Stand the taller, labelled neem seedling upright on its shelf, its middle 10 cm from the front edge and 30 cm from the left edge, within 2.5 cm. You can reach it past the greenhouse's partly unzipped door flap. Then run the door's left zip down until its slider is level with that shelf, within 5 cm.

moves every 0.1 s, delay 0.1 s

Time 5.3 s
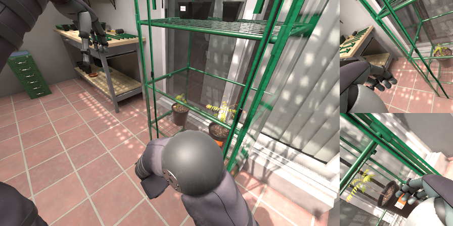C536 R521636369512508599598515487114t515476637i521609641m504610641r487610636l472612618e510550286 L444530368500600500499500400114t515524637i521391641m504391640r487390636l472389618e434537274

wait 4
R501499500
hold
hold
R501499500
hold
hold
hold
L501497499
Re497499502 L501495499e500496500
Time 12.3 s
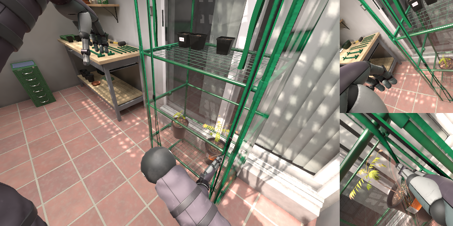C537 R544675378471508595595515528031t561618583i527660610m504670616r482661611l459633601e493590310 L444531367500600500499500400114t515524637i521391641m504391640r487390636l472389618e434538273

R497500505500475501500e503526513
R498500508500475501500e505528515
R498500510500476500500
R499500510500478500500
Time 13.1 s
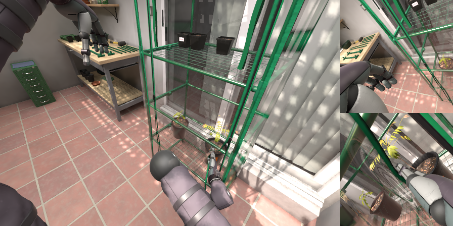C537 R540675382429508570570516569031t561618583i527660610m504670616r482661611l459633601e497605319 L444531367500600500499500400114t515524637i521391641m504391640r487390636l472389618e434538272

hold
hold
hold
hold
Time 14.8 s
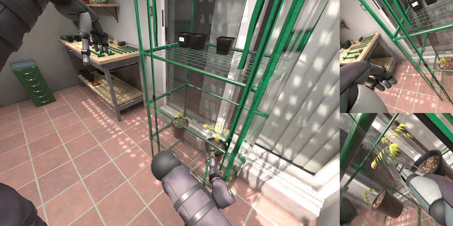C537 R539675382427508568568516571032t561618583i527660610m504670616r482661611l459633601e498606320 L444531367500600500499500400114t515524637i521391641m504391640r487390636l472389618e434538272

hold
Re509494505
Re520482509
Re532474514
Re540469515
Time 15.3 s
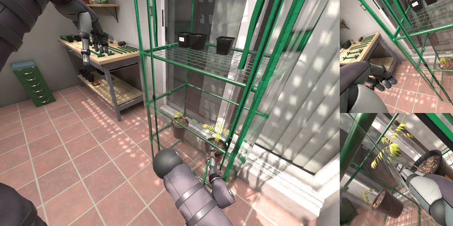C537 R539675382427508568568516571032t561618583i527660610m504670616r482661611l459633601e500604320 L444531367500600500499500400114t515524637i521391641m504391640r487390636l472389618e434538273

Re542469514
Re548468514
R500499499500499500500e542475511
R497499497501498500500e527484507
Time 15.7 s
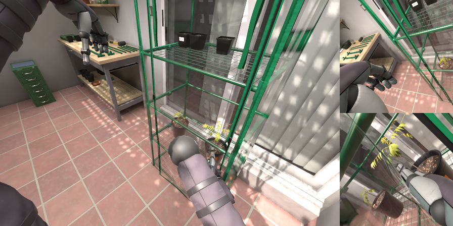C537 R539675382427508568569516571031t561618583i527660610m504670616r482661611l459633601e512594325 L444531367500600500499500400114t515524637i521391641m504391640r487390636l472389618e434538273

R493499493e511493502
R487499487500496500500e498498498
R481498481500495500500e491500496
R475499476500493500500e480505493
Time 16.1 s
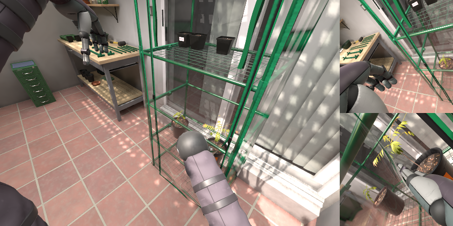C537 R537675379426508566567515573032t561618583i527660610m504670616r482661611l459633601e518590326 L444531367500600500499500400114t515524637i521391641m504391640r487390636l472389618e434538273

R471499472500492500500e475507491
R470500470500492500500e474508490
R471500471500493498500
R477501476500495493500
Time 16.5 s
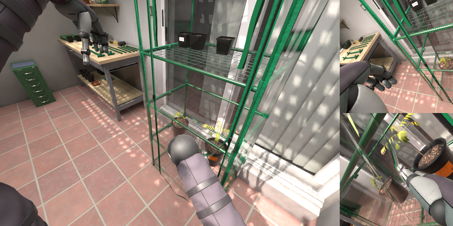C537 R527675370420508560560515578032t561618583i527660610m504670616r482661611l459633601e512592324 L444531367500600500499500400114t515524637i521391641m504391640r487390636l472389618e434538273

R485502484500498486500
R496505493500502476500
R505507502500507467500e469490474
R513509509500510460500e463491468
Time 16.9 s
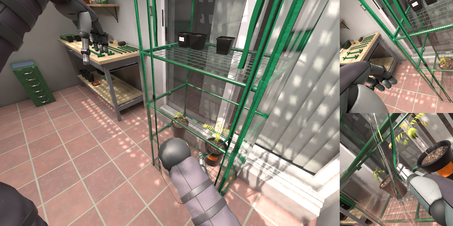C537 R523677366422522559561505579031t561618583i527660610m504670616r482661611l459633601e505590319 L444531367500600500499500400114t515524637i521391641m504391640r487390636l472389618e434538273

R517510514500513456500e460495464
R519511516500514454500e459501462
R518512517500514453500e464504466
R518514517500514453500
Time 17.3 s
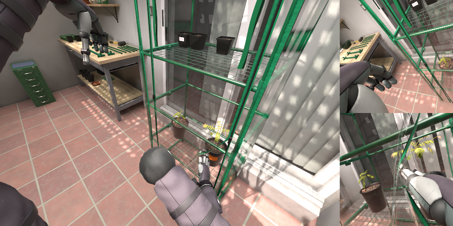C537 R530682370450554568566473570031t561618583i527660610m504670616r482661611l459633601e493589309 L444531367500600500499500400114t515524637i521391641m504391640r487390636l472389618e434538273

R517515518499515453500
R517517518499515452500
R516517518499514454500
R514517517500513457500
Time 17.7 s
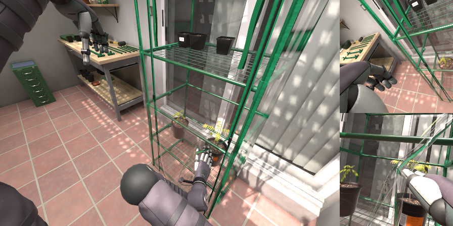C537 R538688377495569572553440560031t561618583i527660610m504670616r482661611l459633601e482595299 L444531367500600500499500400114t515524637i521391641m504391640r487390636l472389618e434538273

R513516515500511463500
R510513511500509472500
R507509507499506481500
R504504503499504489500
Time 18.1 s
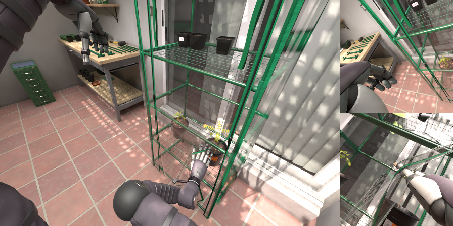C537 R544693381530564571533423555031t561618583i527660610m504670616r482661611l459633601e475608295 L444531367500600500499500400114t515524637i521391641m504391640r487390636l472389618e434538273

hold
hold
hold
hold
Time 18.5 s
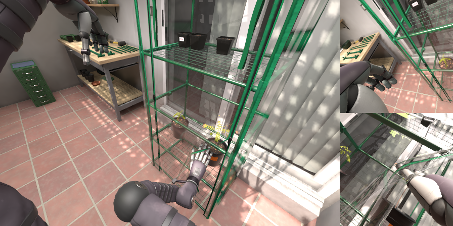C537 R545693382536562570529421555031t561618583i527660610m504670616r482661611l459633601e475611295 L444531367500600500499500400114t515524637i521391641m504391640r487390636l472389618e434538273

hold
hold
Rt505497501i500497503
Rt525474515i498485514m500491509r501497503
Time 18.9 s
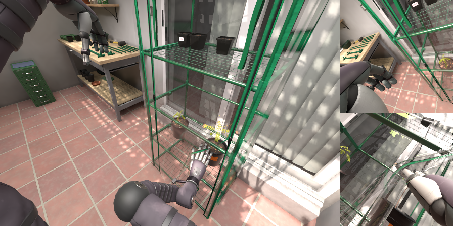C537 R545693382536562570529421555031t561618583i527659610m504670616r482661611l459633601e475611295 L444531367500600500499500400114t515524637i521391641m504391640r487390636l472389618e434538273

Rt526438537i496472522m500470520r502484513l502501499
Rt496404552i495462524m500455522r504469520l507491509
Rt441390541i496465516m500457514r505459519l511483515
Rt435423520i498479508m500474505r503472510l509486511
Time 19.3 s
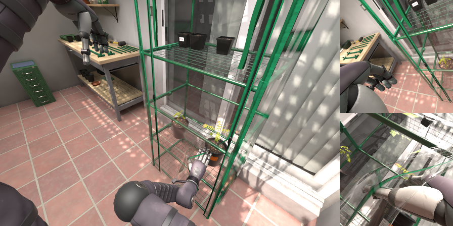C537 R545693382536562570529422555073t579540630i522624636m504631639r485636629l464627607e475611295 L444531367500600500499500400114t515524637i521391641m504391640r487390636l472389618e434538273

Rt452455499m500486500r501485504
Rt482482495m500493499r500492501l502494504
Rt492492497
hold
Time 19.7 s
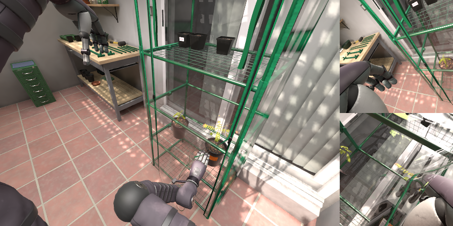C537 R545693382536562570529421555114t518476638i521610641m504610640r487612636l472613617e475611295 L444531367500600500499500400114t515524637i521391641m504391640r487390636l472389618e434538273

hold
hold
hold
hold
